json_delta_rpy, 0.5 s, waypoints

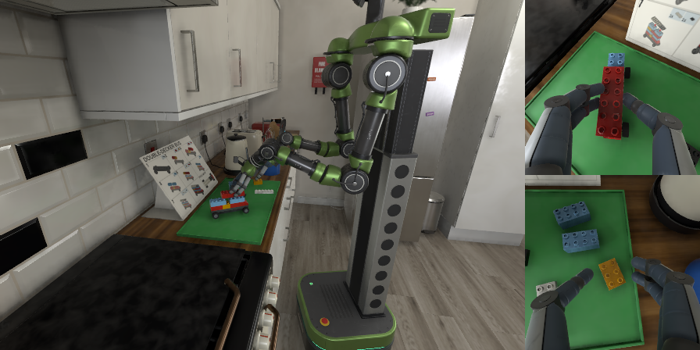R 470 -204 971, 54 -25 -80, -27 -96 12, 54, tips 0 -36 145, 12 35 147, -12 35 147. L 599 103 1017, 60 31 -74, 27 -95 -17, 23, tips 0 20 144, 12 -19 146, -12 -21 146. Base. Camera 557 1092 1460, -8 -93 -35, -100 9 0

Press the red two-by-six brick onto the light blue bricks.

{"right": {"position": {"x": 0.5, "y": 0.1, "z": -0.3}, "grip": 0.43, "thumb": {"thumb_x": 0.0, "thumb_y": -0.3, "thumb_z": 0.0}, "index": {"index_x": 0.0, "index_y": -0.1, "index_z": 0.1}, "middle": {"middle_x": 0.0, "middle_y": -0.1, "middle_z": 0.0}}, "left": {"position": {"x": 0.0, "y": 0.0, "z": -6.0}, "rotation": {"roll": -0.4, "pitch": 0.8, "yaw": -0.1}, "grip": 0.07, "thumb": {"thumb_x": 0.0, "thumb_y": -26.1, "thumb_z": -12.1}, "index": {"index_x": 0.0, "index_y": 22.6, "index_z": -9.7}, "middle": {"middle_x": 0.0, "middle_y": 24.8, "middle_z": -10.8}}, "base": {"forward": 0.3, "left": 0.5, "turn_left": 0.0}}
